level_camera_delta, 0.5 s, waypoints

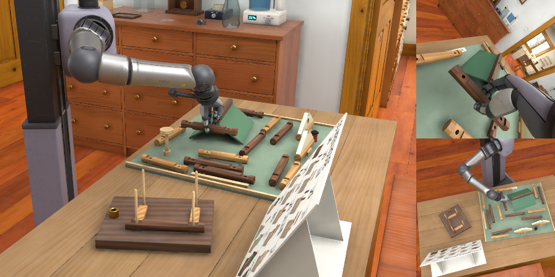R 13 563 1449, 0 100 0, 36 0 93, 16, tips 13 26 104, 20 54 106, 5 54 105, -8 34 50. Base. Camera 643, 1 38 92, 100 -2 0

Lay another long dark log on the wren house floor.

R537415525500473500485t502512496i498493498m500496499r500501498 B500500500
